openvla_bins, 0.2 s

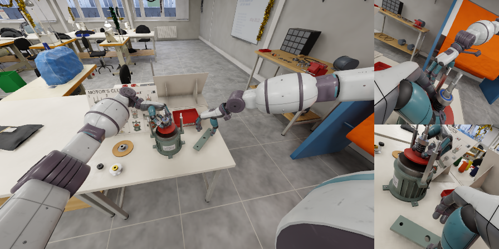R 110 37 751, -5 79 61, -83 -37 42, 57, tips 21 19 153, 33 96 155, 9 96 155. L -116 -3 680, 47 88 -12, -83 38 -41, 10, tips 24 -36 153, 23 -78 155, 8 -55 90. Camera 632, 0 -73 -68

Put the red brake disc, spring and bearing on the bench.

131 112 112 107 117 129 122 128 128 128 128 128 128 128 128 128 128 128 128 128 128 128 0 128 124 127 128 130 128 128 128 126
